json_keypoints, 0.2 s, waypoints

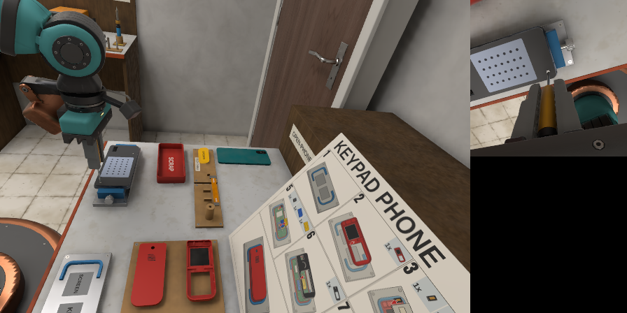R 393 126 97, -1 0 -100, 8 -100 0, 14. Camera 628 -303 450, 8 82 -57, 99 1 15
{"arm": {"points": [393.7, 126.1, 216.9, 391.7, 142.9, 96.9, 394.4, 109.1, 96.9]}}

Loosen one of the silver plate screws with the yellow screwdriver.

{"arm": {"points": [393.1, 127.2, 219.8, 397.4, 135.7, 99.8, 388.3, 117.5, 99.9]}}
